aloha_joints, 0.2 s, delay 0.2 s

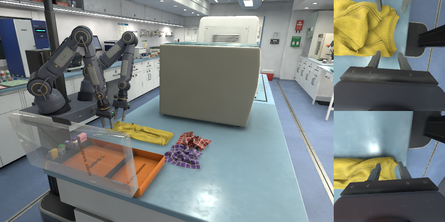R joints -42 57 -11 125 11 6 115, 297 17 42, 0 17 -99, -100 1 0, 50. L joints 12 42 1 136 -2 2 -100, 293 144 44, -1 -36 -93, -100 0 0, 50. Torso joints 596. Base. Camera 1073 -947 579, -35 87 -34, 93 38 2
[0.210, 0.740, 0.020, 2.376, -0.028, 0.032, -1.741, 0.46, -0.741, 0.989, -0.197, 2.174, 0.185, 0.097, 2.014, 0.45, 0.596, 0.000, 0.000, 0.000]

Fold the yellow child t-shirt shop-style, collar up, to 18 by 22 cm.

[0.211, 0.752, 0.020, 2.372, -0.029, 0.023, -1.741, 0.46, -0.737, 0.995, -0.194, 2.175, 0.186, 0.089, 2.012, 0.45, 0.596, 0.000, 0.000, 0.000]
